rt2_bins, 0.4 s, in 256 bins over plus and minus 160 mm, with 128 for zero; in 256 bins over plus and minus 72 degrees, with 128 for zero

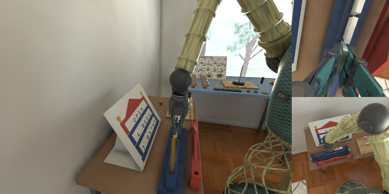R 605 33 131, -1 -1 -100, -99 15 1, 7. Camera 671 581 515, 13 -91 -39, -99 -13 -2

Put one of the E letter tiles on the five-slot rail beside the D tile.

0 128 128 120 128 128 128 254
